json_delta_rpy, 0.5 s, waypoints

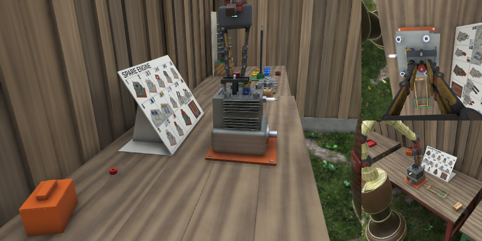R 488 -207 245, 0 0 -100, 100 1 0, 25. Base. Camera 390 629 381, 31 -89 -33, -95 -30 -7

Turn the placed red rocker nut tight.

{"arm": {"position": {"x": 0.5, "y": 0.2, "z": 0.4}, "rotation": {"roll": 0.0, "pitch": 0.1, "yaw": 3.0}, "grip": 0.07}, "base": {"forward": 0.0, "left": 0.1, "turn_left": 0.0}}
